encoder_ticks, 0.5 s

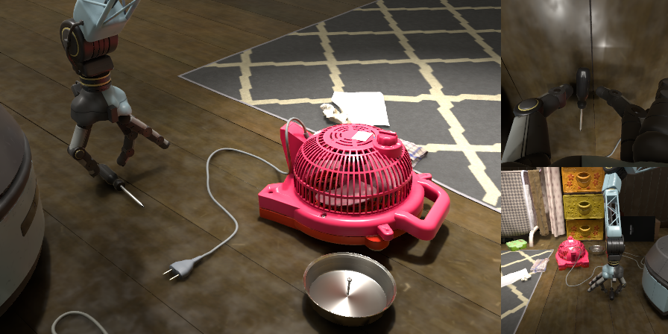R joints 0 97 34 109 55 -43 -83, 398 277 46, 1 -1 -100, 85 52 0, 42, tips 0 -34 176, 30 125 157, 0 31 178, -30 125 157. Torso joints 132. Camera 544 -824 707, 12 84 -53, 99 -14 1
2046,3149,2438,3292,2679,1557,1106,42,0,-34,176,30,125,157,0,31,178,-30,125,157,132

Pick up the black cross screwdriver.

2040,3177,2429,3257,2671,1567,1100,42,0,-34,176,30,124,157,0,32,178,-30,125,157,132
